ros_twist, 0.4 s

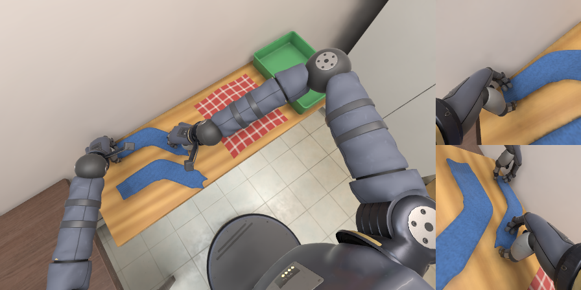R 562 -77 15, 1 0 -100, 91 42 1, 42, tips 15 18 124, 24 75 125, 6 75 125, -10 40 66, -21 39 60. L 705 114 15, 1 0 -100, -98 21 -1, 32, tips 15 -23 124, 24 -71 125, 6 -70 125, -10 -40 66, -21 -39 60. Base. Camera 283 5 751, 26 -23 -94, -68 -73 -1

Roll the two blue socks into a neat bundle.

right_twist: {linear: {x: 0.000, y: 0.001, z: 0.009}, angular: {x: 0.00, y: 0.00, z: 0.00}}
right_gripper: {position: 0.042}
right_thumb: {thumb_x: 0.000, thumb_y: 0.000, thumb_z: 0.000}
right_index: {index_x: 0.000, index_y: 0.000, index_z: 0.000}
right_middle: {middle_x: 0.000, middle_y: 0.000, middle_z: 0.000}
right_ring: {ring_x: 0.000, ring_y: 0.000, ring_z: 0.000}
right_little: {little_x: 0.000, little_y: 0.000, little_z: 0.000}
left_twist: {linear: {x: 0.001, y: 0.000, z: 0.011}, angular: {x: 0.00, y: 0.00, z: 0.00}}
left_gripper: {position: 0.033}
left_thumb: {thumb_x: 0.000, thumb_y: 0.000, thumb_z: 0.000}
left_index: {index_x: 0.000, index_y: 0.000, index_z: 0.000}
left_middle: {middle_x: 0.000, middle_y: 0.000, middle_z: 0.000}
left_ring: {ring_x: 0.000, ring_y: 0.000, ring_z: 0.000}
left_little: {little_x: 0.000, little_y: 0.000, little_z: 0.000}
cmd_vel: {linear: {x: 0.000, y: 0.000}, angular: {z: 0.000}}
